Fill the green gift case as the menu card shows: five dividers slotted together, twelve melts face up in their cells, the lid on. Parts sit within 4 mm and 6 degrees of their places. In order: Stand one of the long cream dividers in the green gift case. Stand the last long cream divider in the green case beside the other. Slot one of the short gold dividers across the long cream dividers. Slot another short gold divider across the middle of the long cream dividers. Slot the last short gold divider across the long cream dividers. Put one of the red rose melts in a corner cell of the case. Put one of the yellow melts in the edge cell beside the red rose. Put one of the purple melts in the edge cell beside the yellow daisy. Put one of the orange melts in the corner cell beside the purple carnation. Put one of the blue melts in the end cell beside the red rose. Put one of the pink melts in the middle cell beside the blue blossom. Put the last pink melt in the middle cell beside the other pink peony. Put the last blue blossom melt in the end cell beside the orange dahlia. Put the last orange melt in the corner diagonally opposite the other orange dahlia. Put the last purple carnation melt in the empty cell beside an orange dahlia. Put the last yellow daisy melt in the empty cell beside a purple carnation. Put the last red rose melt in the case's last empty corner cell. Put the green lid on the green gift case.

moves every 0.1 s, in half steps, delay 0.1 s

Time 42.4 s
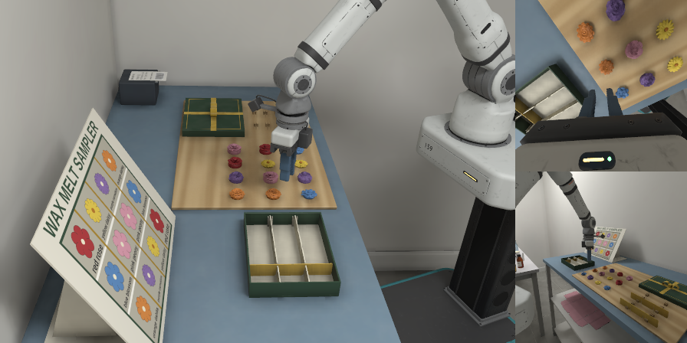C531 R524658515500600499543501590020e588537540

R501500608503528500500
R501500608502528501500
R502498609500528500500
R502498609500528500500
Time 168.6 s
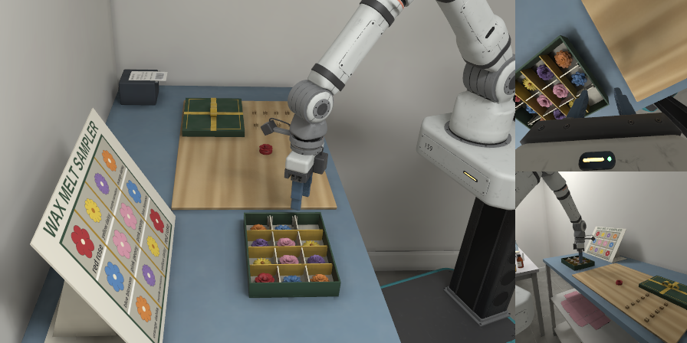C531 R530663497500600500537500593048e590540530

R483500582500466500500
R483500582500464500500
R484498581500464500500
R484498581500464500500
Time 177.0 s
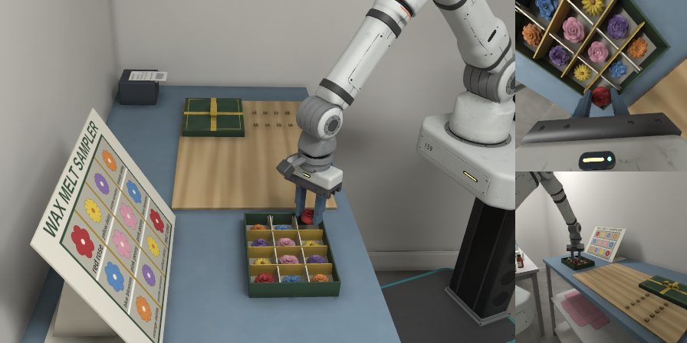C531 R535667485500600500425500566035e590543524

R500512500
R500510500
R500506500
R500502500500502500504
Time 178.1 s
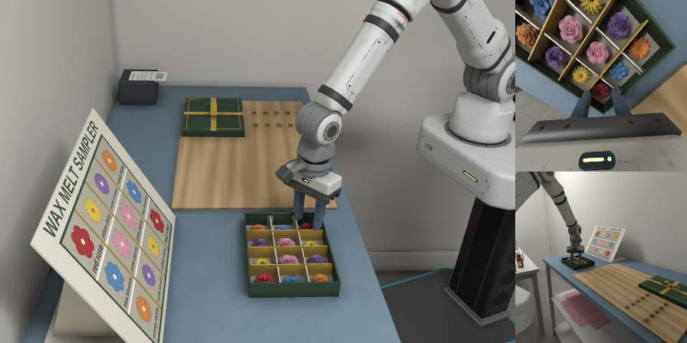C531 R535670485500600500425500567039e589545523

R500476503
R495464512
R491458524501498498500
R481460547501492498500
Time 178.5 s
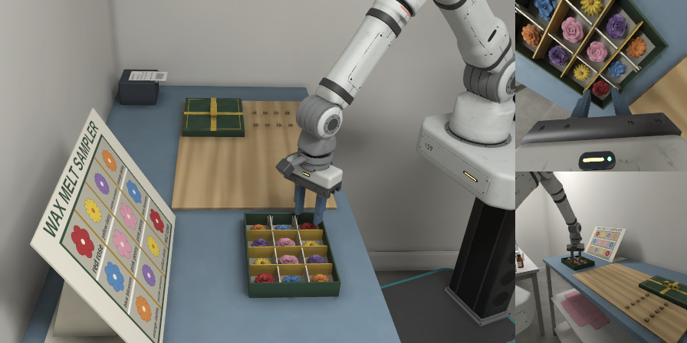C531 R534666486500600500425500567039e590542525

R470468569500486500500
R462480588500484500500
R459490599500484500500
R458496603500484500500
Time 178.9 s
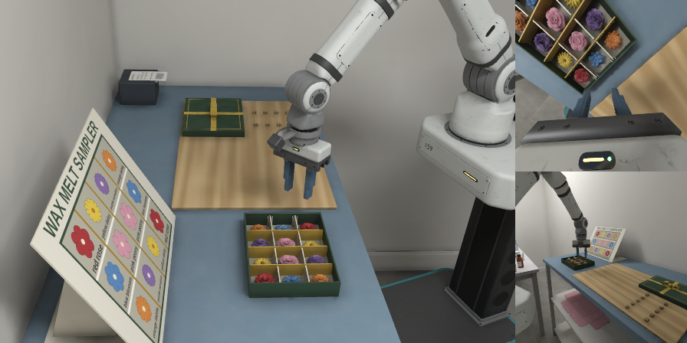C531 R528659500500600500420500560039e590538534

R458498603500484500500
R458498603502484501500
R458498603502482501500
R458500603500482500500
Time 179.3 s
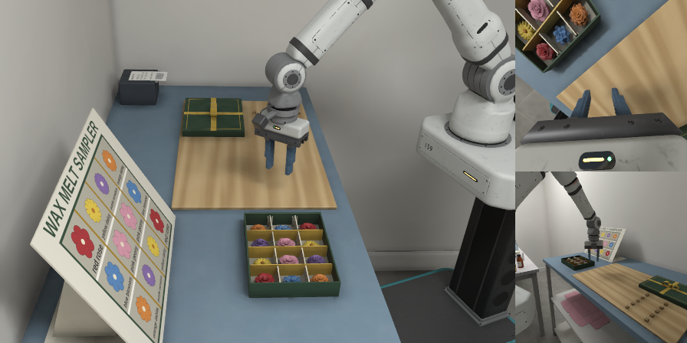C531 R519658522500600500413500550039e586538545

R456500604500484500500
R456500604502484501500
R458498603503484500500
R458498603501484498500
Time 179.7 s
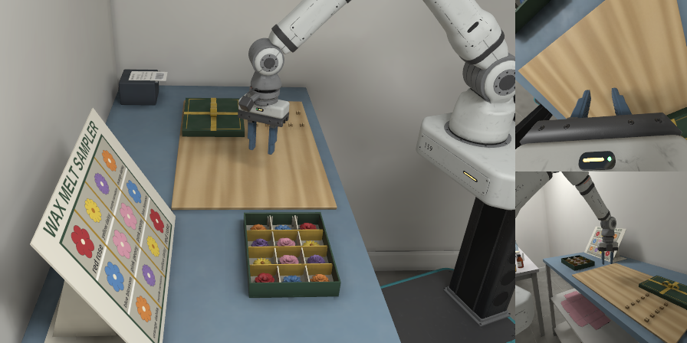C531 R509658545500600500407500538039e581540556

R456500604500484500500
R456500604500484500500
R456498604502484501500
R456500602502484501500
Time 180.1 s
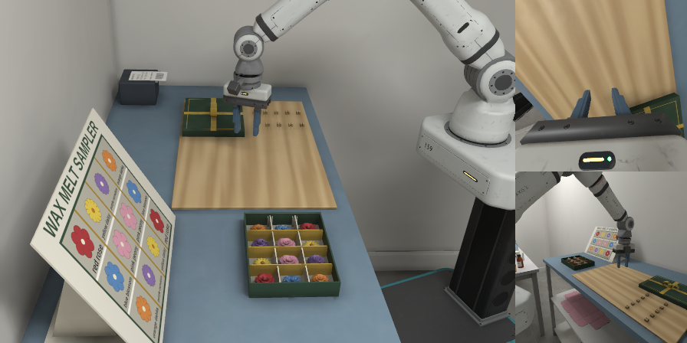C531 R499658567501600500404501526039e575545567

R458500603500484500500
R456498604500484500500
R456500604502484501500
R456500602502484501500
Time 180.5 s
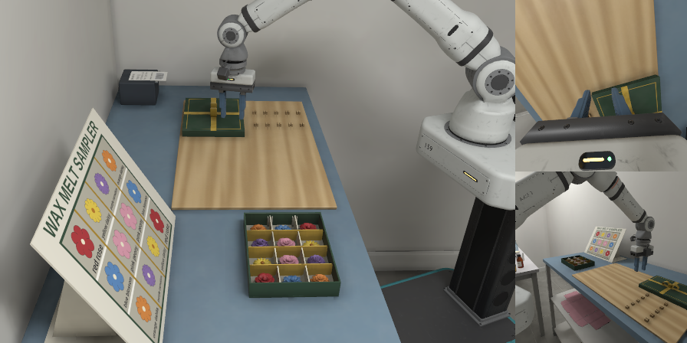C531 R489658589501600500401501514039e570553578

R457500600500484500500
R464502590500484500500
R471504572502484501500
R477502552502486501500
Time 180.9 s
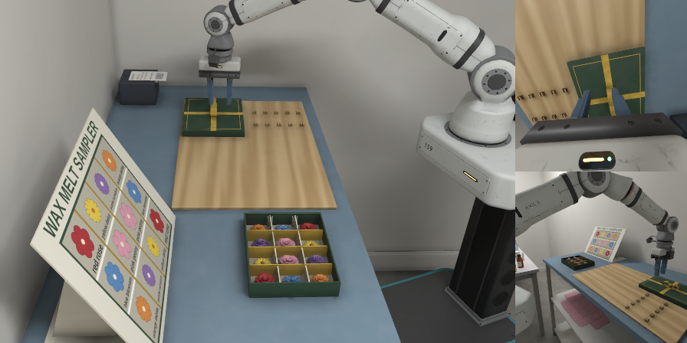C531 R480658611501600500400501502039e564565589

R484502534502490501500
R492504522500494500500
R495504512
hold
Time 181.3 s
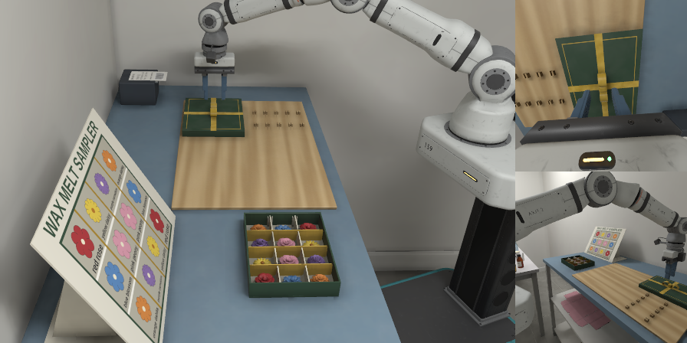C531 R477659619501600500400501494039e562572593

R499502502502498501500
hold
hold
hold
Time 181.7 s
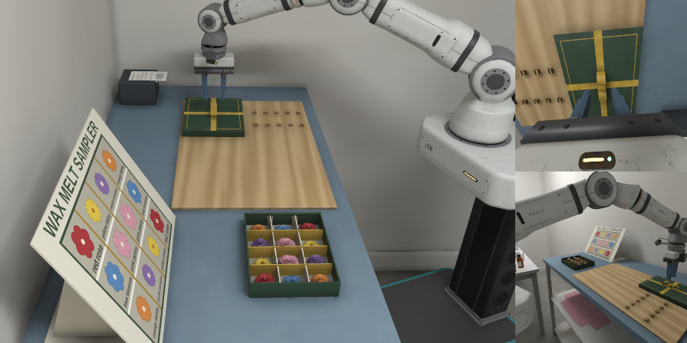C531 R476659620500600501400500493039e562573594

R499510504
R498522506497500500500
R496534505
R497536503
R500534500
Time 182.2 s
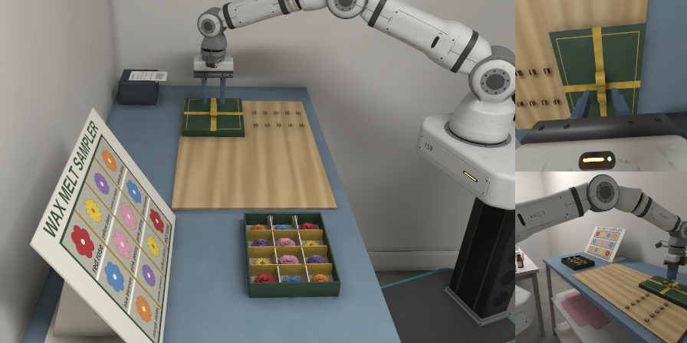C531 R476664621500600500400500493039e561576595

R500528500
R500520500
R500514500
hold
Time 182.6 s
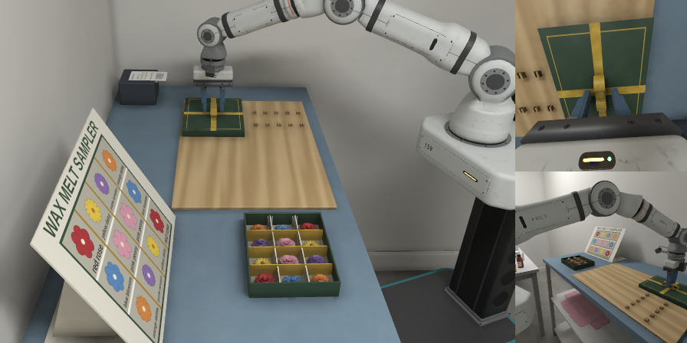C531 R476670621500600500400500493039e560579595

R500504500
R500502500500500500461
hold
hold
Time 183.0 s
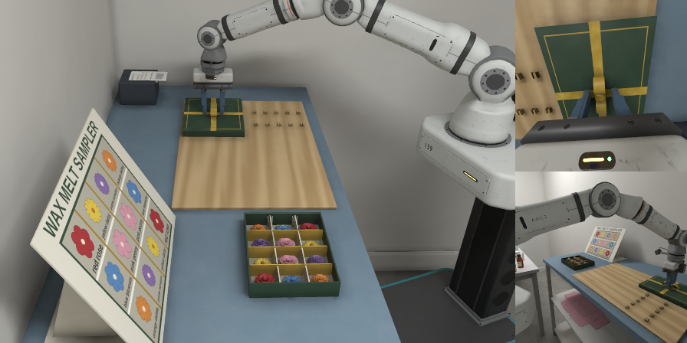C531 R476671621500600500400500493035e559580595

hold
hold
hold
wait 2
R502488501
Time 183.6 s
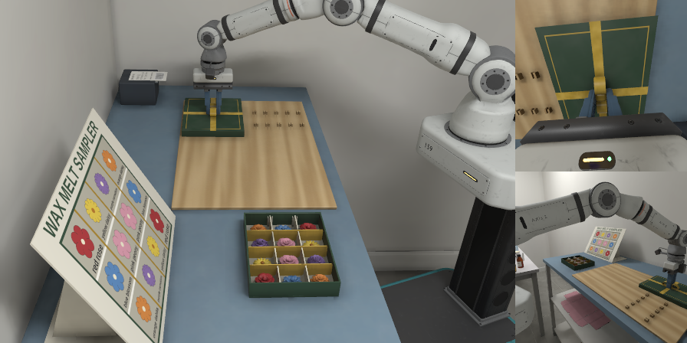C531 R476671621500600500400500493019e559580595

R501476498
R502460494
R504450485
R511446465
